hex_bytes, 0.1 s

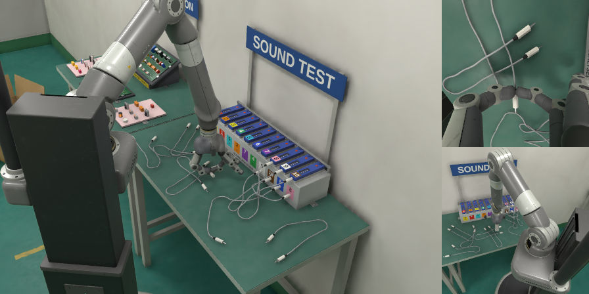R -23 1068 1387, 4 100 1, 96 -4 27, 0, tips 0 -12 157, 30 114 166, 0 11 159, -30 111 168. Base. Camera 1912, 1 57 82, 100 -1 0

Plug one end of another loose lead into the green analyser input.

7F67F87748018047ABFF4800800800800800800800800800800800800800800800
